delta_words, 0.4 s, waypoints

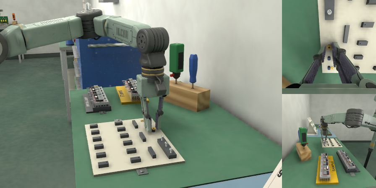R 31 341 783, 0 100 0, -97 0 -25, 19. Base. Camera 1130, 0 30 95, 100 1 0

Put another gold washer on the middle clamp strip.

R right 0 tipaway 0 close 8
